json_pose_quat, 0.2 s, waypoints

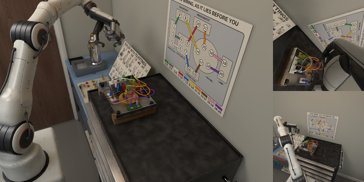R 540 333 246, -21 -54 -82, 93 -36 0, 24, tips 24 35 156, 23 99 158, 9 62 106, -14 57 94, -30 55 85. Base. Camera 238 -651 740, 34 72 -60, 91 -42 0
{"arm": {"position": [0.540, 0.333, 0.246], "rotation": [0.171, 0.787, 0.538, -0.249], "gripper": 0.024, "thumb": [0.024, 0.035, 0.156], "index": [0.023, 0.099, 0.158], "middle": [0.009, 0.062, 0.106], "ring": [-0.014, 0.057, 0.094], "little": [-0.030, 0.055, 0.085]}, "base": [0.000, 0.000, 0.000]}

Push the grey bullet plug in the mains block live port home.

{"arm": {"position": [0.538, 0.334, 0.248], "rotation": [0.173, 0.784, 0.542, -0.250], "gripper": 0.032, "thumb": [0.022, 0.029, 0.160], "index": [0.022, 0.104, 0.162]}}
